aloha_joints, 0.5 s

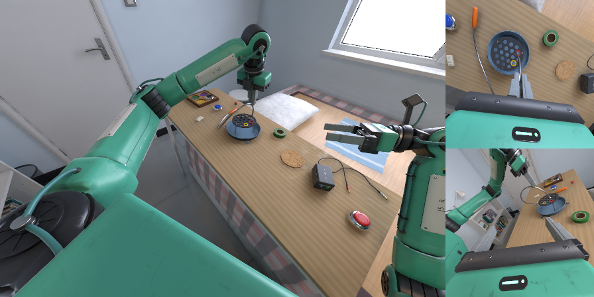R joints 41 19 -11 105 -81 85 -16, 577 -85 222, 1 98 -20, 94 -8 -34, 110. L joints 87 33 -63 88 -103 106 38, 678 188 204, 20 -3 -98, -21 -98 -1, 4. Torso joints 505. Camera 127 38 498, 62 32 -71, 46 -89 0
[1.513, 0.574, -1.098, 1.536, -1.794, 1.855, 0.668, 0.04, 0.721, 0.330, -0.183, 1.828, -1.419, 1.475, -0.288, 1.00, 0.505]

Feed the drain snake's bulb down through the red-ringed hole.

[1.529, 0.584, -1.151, 1.551, -1.770, 1.816, 0.690, 0.00, 0.726, 0.330, -0.183, 1.828, -1.418, 1.475, -0.284, 1.00, 0.503]
